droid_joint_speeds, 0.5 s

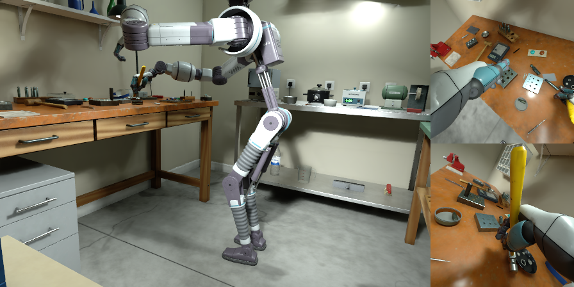R joints 80 30 -61 81 79 -44 -18, 852 17 969, 14 28 -95, 55 77 31, 0, tips 24 70 144, 35 68 154, 7 55 147. L joints 98 47 -60 105 69 -111 109, 719 214 1180, -7 -39 -92, -52 -77 36, 0, tips 84 -118 98, 33 -101 129, 7 -105 138. Torso joints 500. Base. Camera -544 1629 1069, 43 -88 -21, -90 -44 4

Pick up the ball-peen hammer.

[0.01, -0.07, 0.19, -0.41, 0.74, -0.60, -1.18, 1.00, 0.001, 0.010, -0.004, -0.001, -0.006, -0.002, 0.000, -0.002, 0.000, 0.00, 0.00, 0.00, 0.00, 0.00, 0.00, 0.00, 1.00, 0.000, 0.000, 0.000, 0.000, 0.000, 0.000, 0.000, 0.000, 0.000, 0.000, 0.000, 0.000, 0.000]
